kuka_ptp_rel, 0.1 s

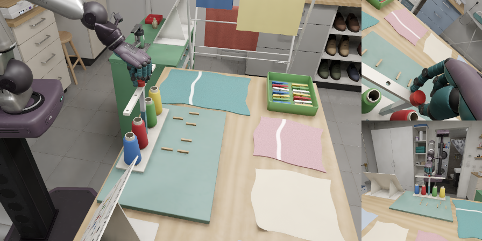R joints -6 -2 -10 115 -10 30 14, 488 -32 1139, 2 -1 -100, 98 -20 2, 1, tips 1 35 124, 29 57 125, 7 45 69, -10 42 62, -22 41 56. Torso joints 714. Base. Camera 621 -857 1637, 0 78 -62, 100 1 1

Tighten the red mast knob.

GRIP(0.0)
SET_thumb({thumb_x 2.0, thumb_y -3.9, thumb_z 0.9})
SET_index({index_x 1.1, index_y 2.1, index_z 1.0})
